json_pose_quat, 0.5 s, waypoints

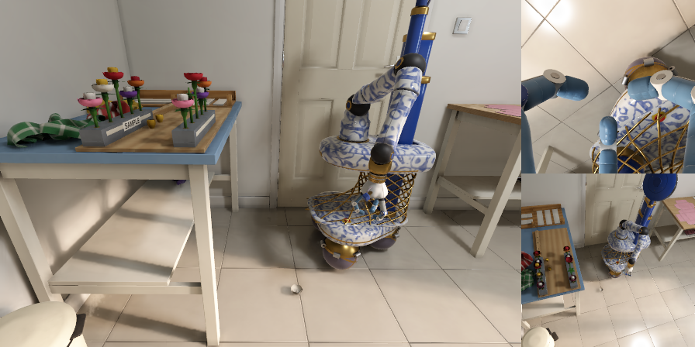R 109 421 485, 0 0 -100, 32 -95 0, 40, tips 0 -28 133, 24 14 133, -24 14 133. Base. Camera 542 1267 1015, -1 -92 -39, -100 1 1
{"arm": {"position": [0.109, 0.421, 0.485], "rotation": [0.001, -0.987, -0.162, 0.000], "gripper": 0.040, "thumb": [0.000, -0.028, 0.133], "index": [0.024, 0.014, 0.133], "middle": [-0.024, 0.014, 0.133]}, "base": [0.000, 0.000, 0.000]}

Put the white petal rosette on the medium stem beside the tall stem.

{"arm": {"position": [0.108, 0.420, 0.367], "index": [0.025, 0.014, 0.132]}}
